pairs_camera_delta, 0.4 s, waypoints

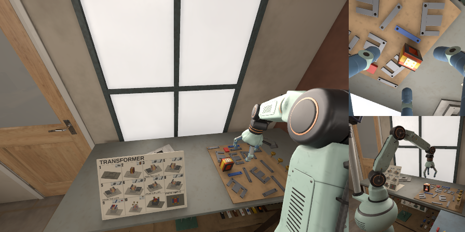R 396 202 647, 0 85 52, -98 11 -16, 84, tips 0 -50 147, 43 25 146, -43 25 146. Base. Camera 734, 0 -85 -53

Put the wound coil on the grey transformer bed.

position x=-28 y=+44 z=+98 rotation rx=+0.5 ry=-0.7 rz=-0.5 grip=+1 thumb thumb_x=+0 thumb_y=+0 thumb_z=+0 index index_x=+0 index_y=+0 index_z=+0 middle middle_x=+0 middle_y=+0 middle_z=+0 | base forward=+0 left=+0 turn_left=+0.0
